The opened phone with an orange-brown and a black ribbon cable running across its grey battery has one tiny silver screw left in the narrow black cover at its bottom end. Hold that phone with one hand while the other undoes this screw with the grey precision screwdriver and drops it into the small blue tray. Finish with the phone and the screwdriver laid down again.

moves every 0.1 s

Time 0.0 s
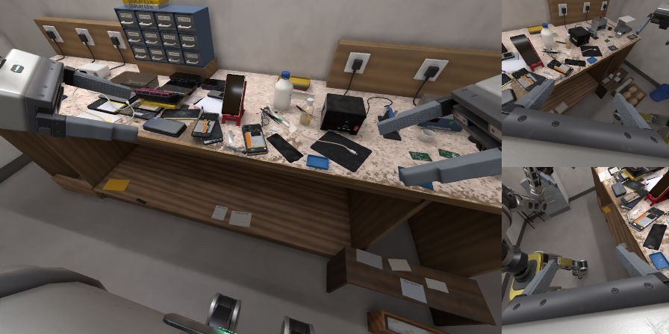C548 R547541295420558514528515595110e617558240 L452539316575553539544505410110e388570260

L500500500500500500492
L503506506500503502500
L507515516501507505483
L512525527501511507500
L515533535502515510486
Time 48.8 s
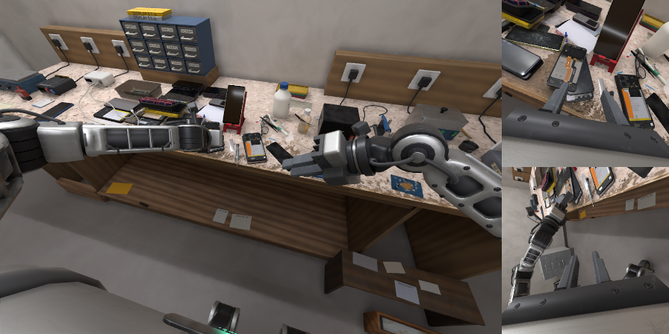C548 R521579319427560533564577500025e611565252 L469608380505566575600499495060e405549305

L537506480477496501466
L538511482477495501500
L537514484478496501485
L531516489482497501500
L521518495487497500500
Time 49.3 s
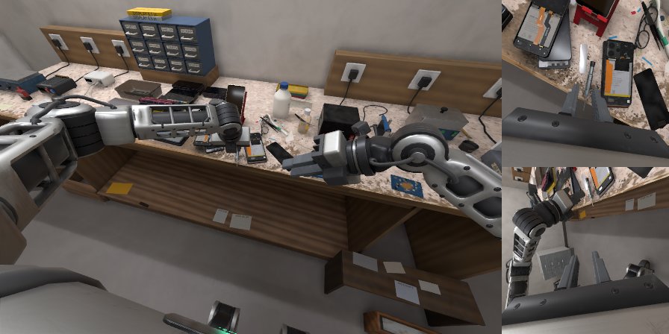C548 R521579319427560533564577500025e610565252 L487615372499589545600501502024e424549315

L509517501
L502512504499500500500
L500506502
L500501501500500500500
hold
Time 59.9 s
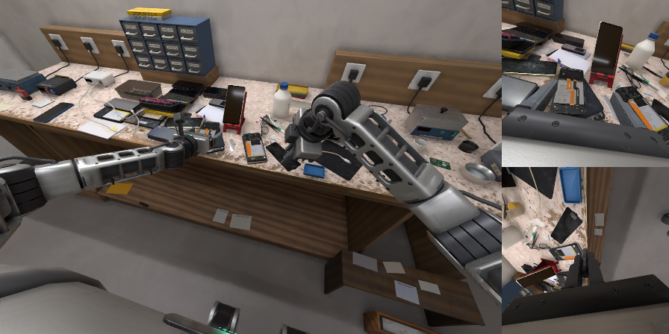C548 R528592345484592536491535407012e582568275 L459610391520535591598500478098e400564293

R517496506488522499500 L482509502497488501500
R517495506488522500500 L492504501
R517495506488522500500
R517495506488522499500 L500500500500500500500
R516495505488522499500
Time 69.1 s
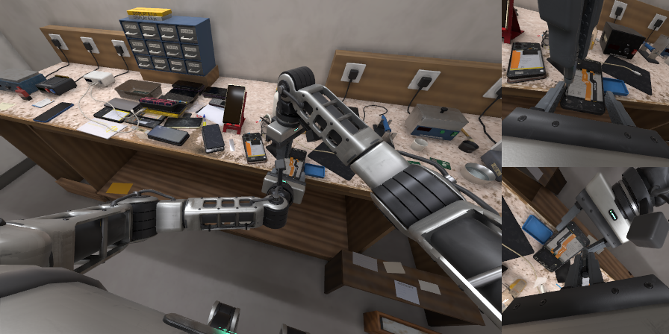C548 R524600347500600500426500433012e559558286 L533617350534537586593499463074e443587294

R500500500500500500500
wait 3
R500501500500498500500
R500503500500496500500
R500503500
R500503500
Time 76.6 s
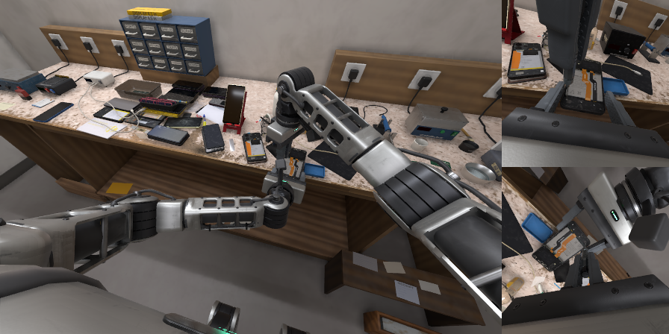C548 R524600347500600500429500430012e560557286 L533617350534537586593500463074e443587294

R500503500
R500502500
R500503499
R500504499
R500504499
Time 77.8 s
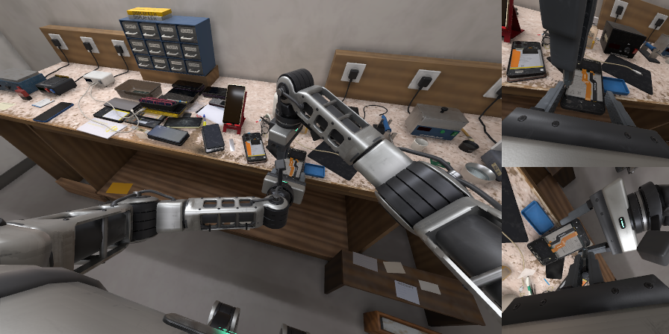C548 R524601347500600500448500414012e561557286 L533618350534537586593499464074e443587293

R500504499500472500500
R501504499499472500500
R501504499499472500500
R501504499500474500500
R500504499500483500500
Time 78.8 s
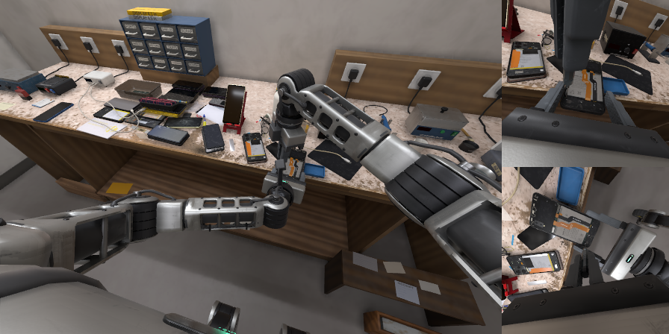C548 R524600347499600500534501406012e563554287 L533618350534537586593500464074e443587293

R500505498500446499500
R501504499500446500500
R501504499500446500500
R501504499500445500500
R500503499500444500500
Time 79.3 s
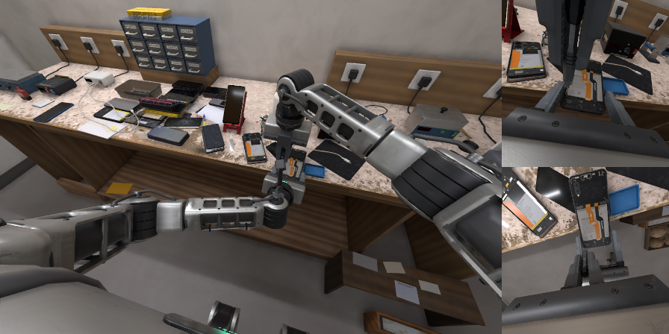C548 R524601347500600500598500478012e565551288 L533618350534537586593500464074e443587293

R501503499500445500500
R501503500500446500500
R501503500499451500500
R500503500500460500500
R500503499500476500500
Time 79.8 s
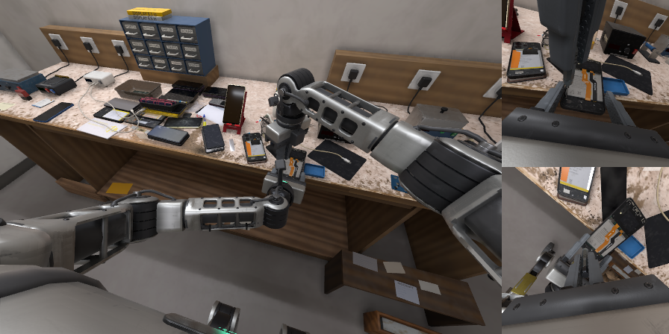C548 R524600347500600500577500564012e566548289 L533618350534537586593500464074e443587293

hold
hold
hold
R500503499500475500500
R500503500500451500500e500500500
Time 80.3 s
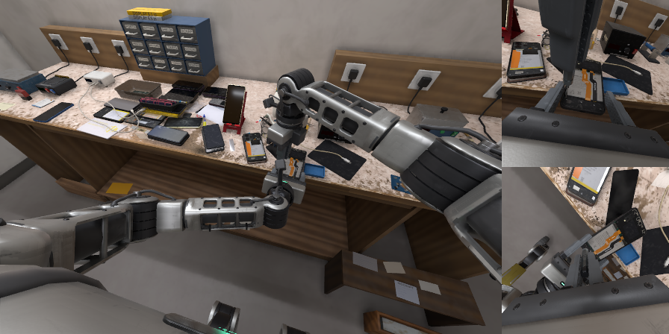C548 R524600347500600500561500579012e567547289 L533618350534537586593500464074e443587293

R500502500500442500500
R500502500500442500500
R500502500500441500500
R500502500500441500500
R500502500500441500500
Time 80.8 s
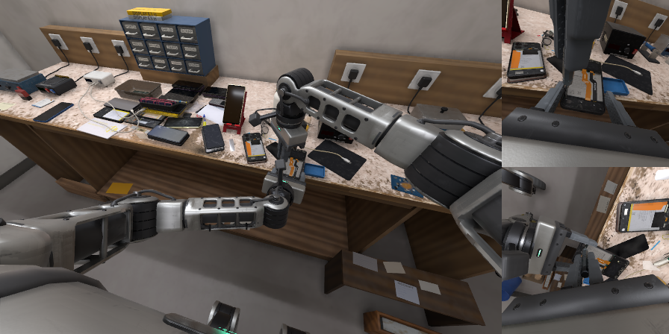C548 R524600347500600500459500591012e567545289 L533617350534537586593500464074e443587294

R500502500500441500500
R500502500499442500500
R500503500500442500500
R500503499500442500500e500501500
R500502499500447500500
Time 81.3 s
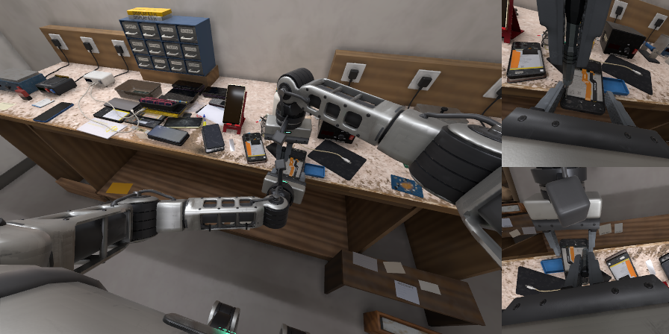C548 R524600347500600500400500506012e567543290 L533618350534537586593500463074e443587293

R500502499500467500500
R501502500500487500500
hold
hold
hold
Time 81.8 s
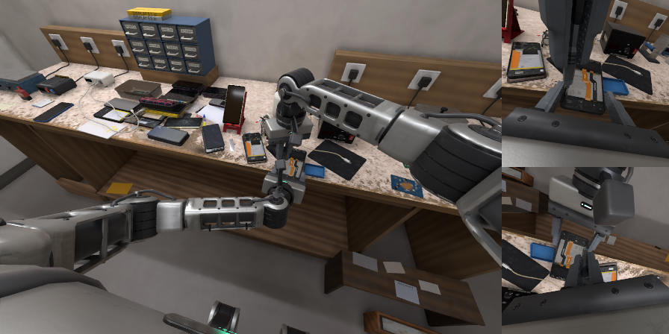C548 R524600347499600500403499477012e567543290 L533618350534537586593500463074e443587293

R500499500
R500496500500504500500
R500496500500525500500
R500498500500547500500
R501500500499556500500
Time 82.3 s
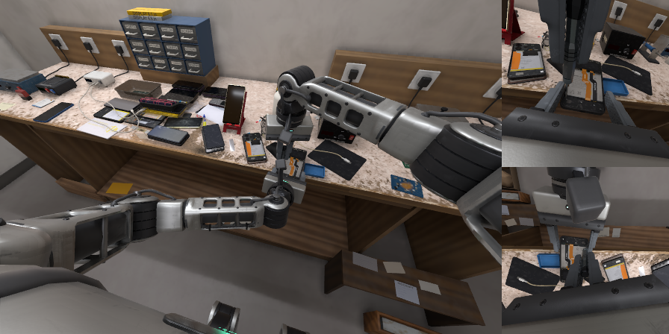C548 R524599348499600500401499513012e568543290 L533617350534537587593500463074e443587294

R501500500499558500500
R500499500500559500500
R499499499500558500500e499505500
R500500499500558500500
R500501500500559500500
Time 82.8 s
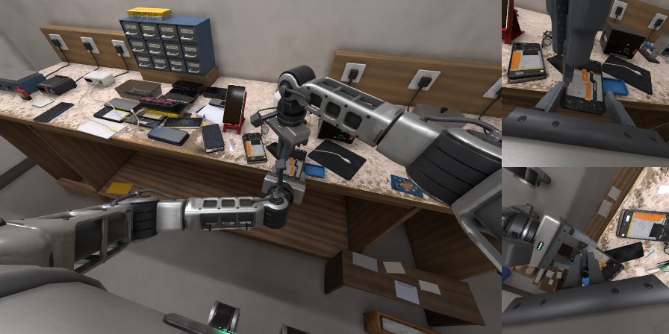C548 R524599347499600500466500594012e567545289 L533617350534537586593500463074e443587294

R501500500500559499500
R500499499500559500500
R499500499500559500500e498507499
R500500500500559500500
R499500500500558500500
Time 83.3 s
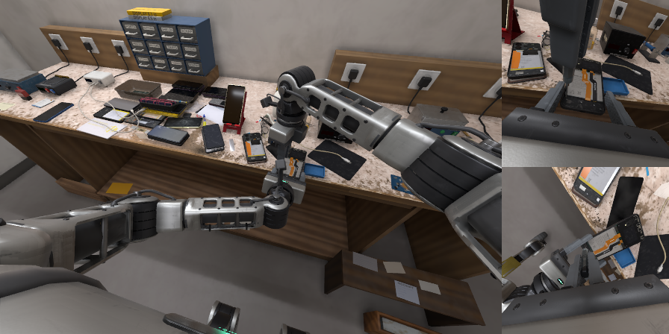C548 R524599347500600500569500573012e567547289 L533617350534537586593500463074e443587294

R500500500500558500500
R500500499499559500500
R500500500499559500500
R500500500500559500500e495509499
R499500500500559500500
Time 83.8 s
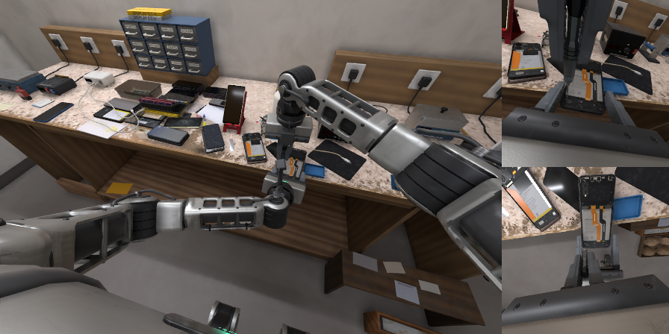C548 R524599347499600500596501471012e565550288 L533617350534537586593500463074e443587294

R499500500500559500500
R500500500500558499500
R500500500500558500500
R500500500500559500500
R500500500499559500500
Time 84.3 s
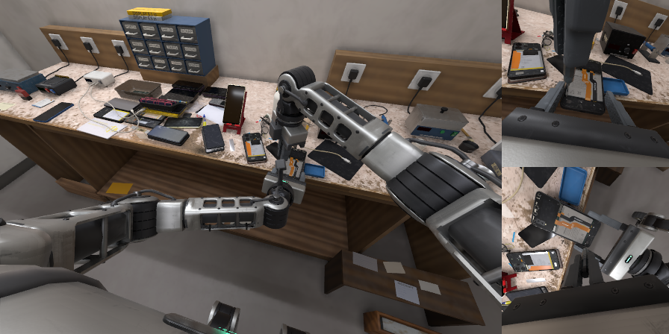C548 R524599347500600500518500402012e563554287 L533617350534537586593500463074e443587294

R499500500499559500500
R500499501500559500500
R500500501500554500500e493508497
R500500500500534500500
hold
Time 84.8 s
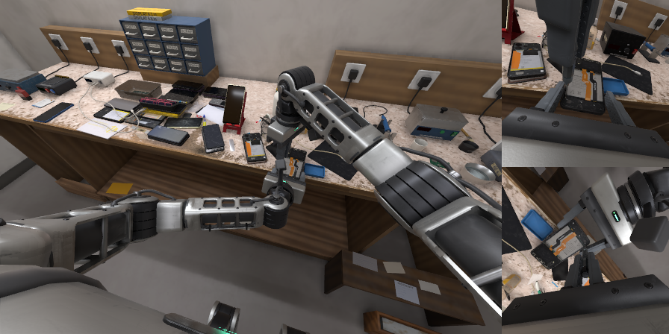C548 R524599348499600500430500429012e560557286 L533617350534537586593500463074e443587294

R500500500500502500500
hold
hold
hold
R500501499
R501503499
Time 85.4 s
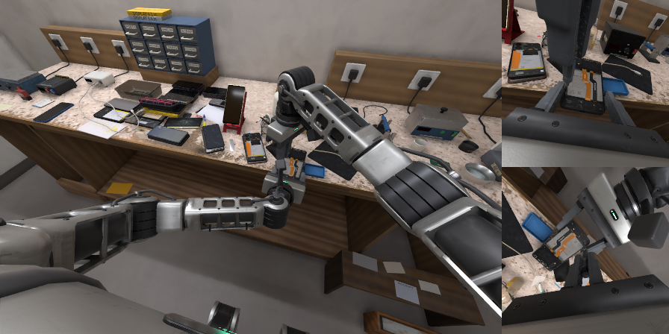C548 R524600347499600500429500430012e560557286 L533618350534537586593500463074e443587294

R501504500
R500503500500496500500
R500502499500476500500
R500501499500454500500
R500501500500443500500
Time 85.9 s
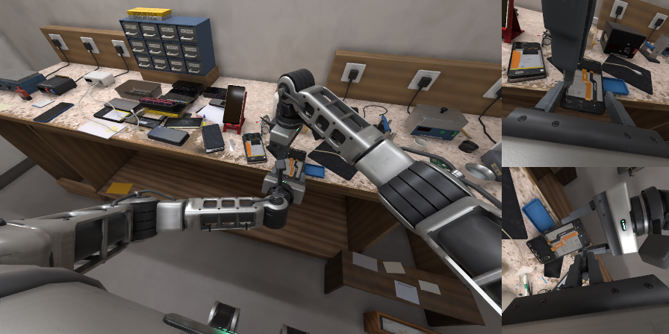C548 R524601347499600500458500409012e562556286 L533618350534537586593500464074e443587293

R500501500500441500500
R500501499500442500500
R500501499500442500500
R501501500500441500500
R501501500500441500500
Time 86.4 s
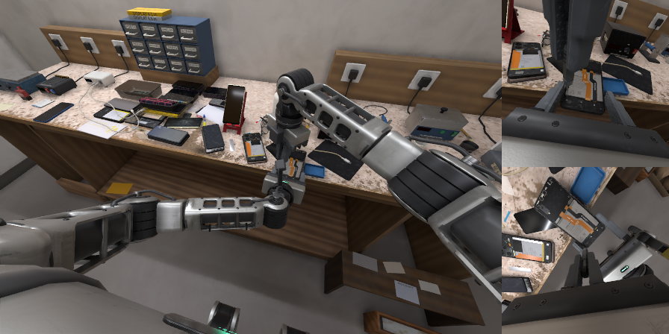C548 R524601347500600499562500421012e564552288 L533618350534537586593500463074e443587293

R501501500501441500500e503498501
R500501499500441501500
R500501499500441501500
R500501500500442500500
R500502500501442500500
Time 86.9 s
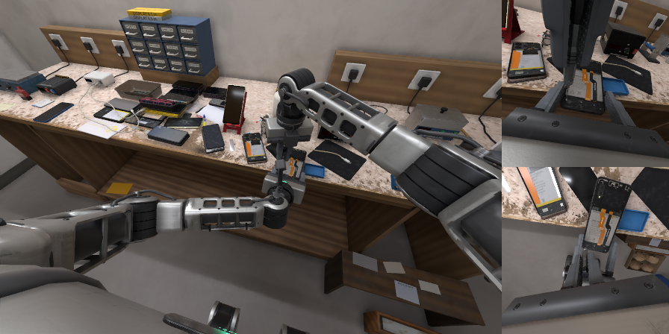C548 R524600347500600500598500520012e566549288 L533618350534537586593500463074e443587293

R500502500500441500500
R501501500500441500500
R500501500500441500500
R500501500500441500500
R500501500500441500500e500499500
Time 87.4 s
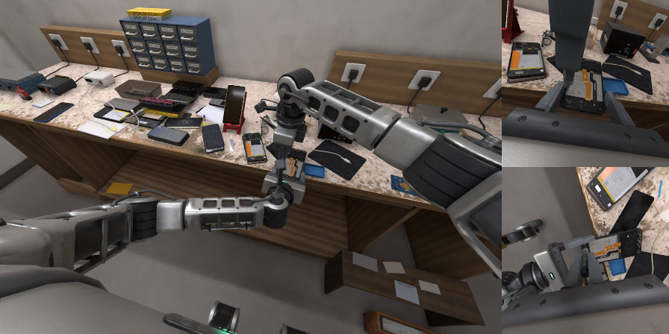C548 R524600347500600500526500596012e567546289 L533618350534537586593500464074e443587293

R500501500500441500500
R500502500500441501500
R500502500500442501500
R500501500500442500500
R499501500501441500500
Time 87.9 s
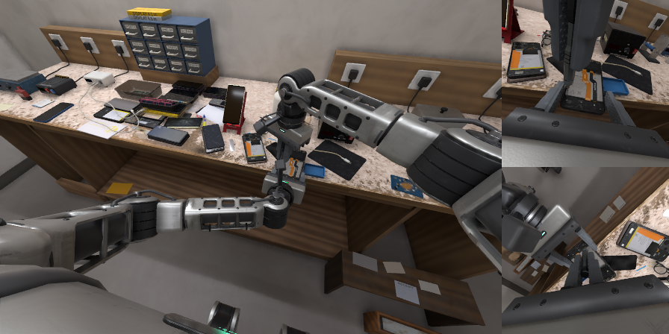C548 R524601347499600500426500567012e567544289 L533618350534537586593500463074e443587293

R499501500501441500500
R500502500500441500500
R500501500500445500500
R500498500500466500500
R500496500500492500500
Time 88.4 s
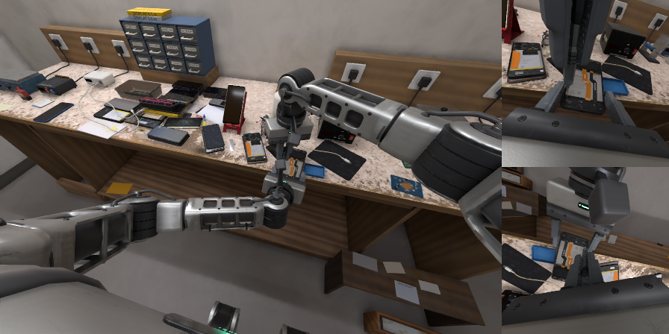C548 R524600347499600500402499479012e568542290 L533617350534537586593500463074e443587293

R500497500500522499500
R499498500500546499500e499506498
R499499500500557500500
R500499500500558500500
R501499500500558500500
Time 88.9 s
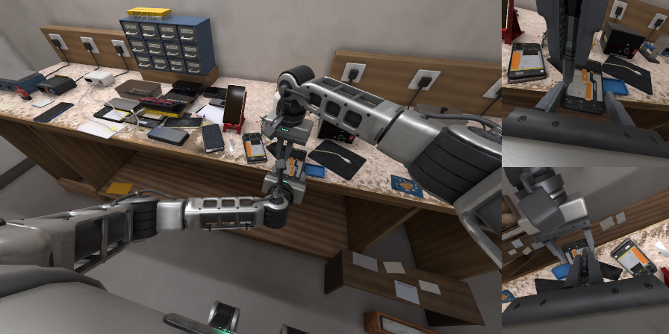C548 R524599347500600500415500553012e567544290 L533617350534537586593500463074e443587294

R500500500500559500500
R500500500500559500500
R500500500500559500500
R500500500500559500500
R500500500500559500500
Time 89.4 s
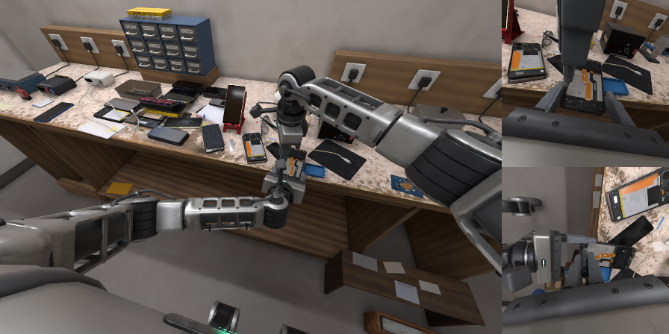C548 R524599347499600500510500600012e567545289 L533617350534537586593500463074e443587294

R499500499500558500500
R499500499500558500500
R500500500500559500500e497508499
R500500500499559500500
R500500500499559500500
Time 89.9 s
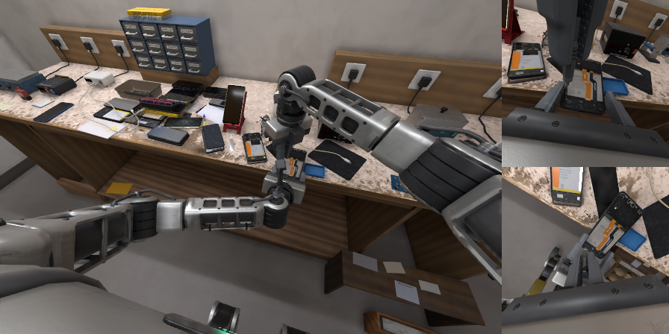C548 R524599347499600500593501536012e566548289 L533617350534537586593500463074e443587294

R500499500500559499500
R500500500500559499500
R500500500500558500500
R500500500500558500500
R499500500500559500500e495508498
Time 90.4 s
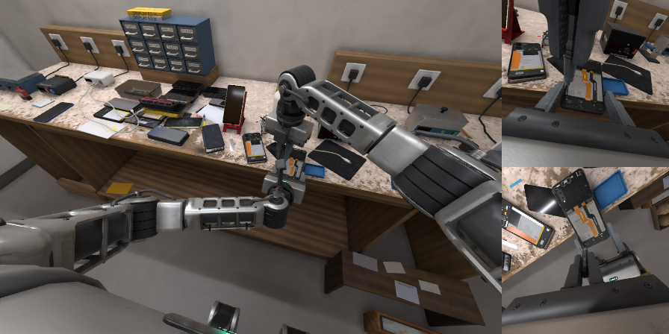C548 R524599347500600500575500433012e565551288 L533617350534537586593500463074e443587294

R499500500500559500500
R500500500500559500500
R501500500499559500500
R500500500499558500500
R500500500500558500500
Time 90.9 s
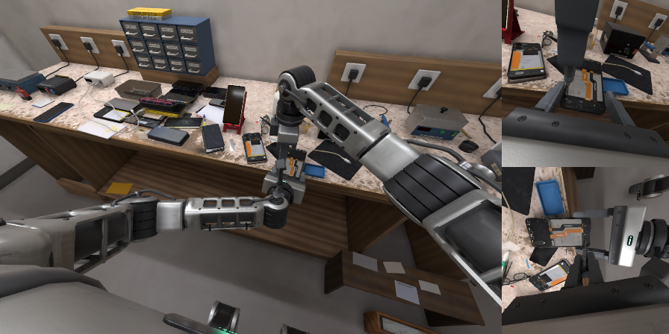C548 R524599347499600500474500403012e562554287 L533617350534537586593500463074e443587294

R500500500500555500500
R500500500500534500500
R500500500500512500500
hold
hold
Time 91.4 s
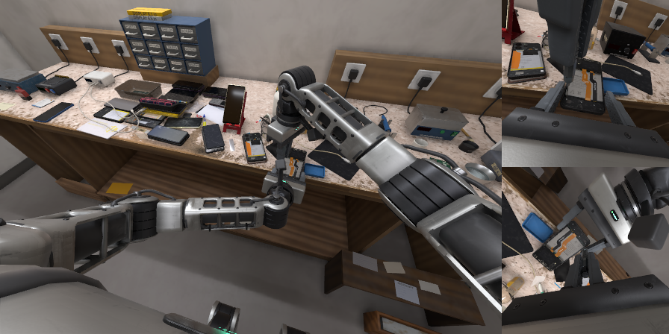C548 R524599347499600500429500430012e561556287 L533617350534537586593500463074e443587294

R500500500500500500500
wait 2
R500501500
R500503500
R500504499
R500503499500496500500
